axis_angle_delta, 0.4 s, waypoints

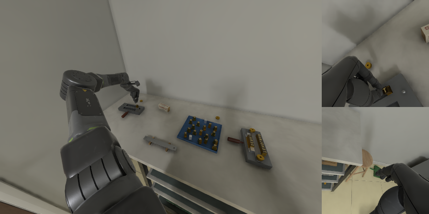R 319 -387 242, 0 0 -100, 100 0 0, 96, tips 15 -12 123, 21 106 124, 4 106 125, -13 107 122, -28 104 102. L 306 786 76, -13 -7 -99, -82 -55 14, 0, tips 14 -38 124, 18 -49 125, 6 -44 69, -10 -41 61, -21 -40 56. Base. Head 56 32. Camera 83 75 501, 43 70 -57, 82 -57 -7

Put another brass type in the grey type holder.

right position: 0.0 0.0 0.0; rotation: 0.69 0.73 0.04 0.1
left position: 0.5 -1.5 0.0; rotation: -0.02 -0.01 -1.00 4.2; gripper: 0.3; thumb: 0.0 0.8 0.0; index: -0.2 -1.6 0.2; middle: 0.0 0.0 0.4; ring: -0.1 0.1 0.3; little: 0.0 0.0 0.1
base: 0.0 0.0 0.0
